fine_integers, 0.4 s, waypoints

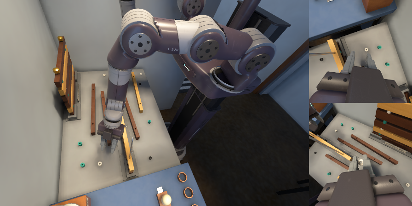R 414 -153 968, 51 42 -75, 64 -76 0, 18. L 485 202 890, 22 41 -89, 86 -50 -2, 35. Base. Camera 478 454 1522, -33 -55 -76, -93 30 19
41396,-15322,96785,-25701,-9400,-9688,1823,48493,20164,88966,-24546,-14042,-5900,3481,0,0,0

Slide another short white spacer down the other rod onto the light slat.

41357,-15316,96802,-25704,-9389,-9658,1232,48541,20137,88982,-24544,-14029,-5871,3481,4651,1957,-13
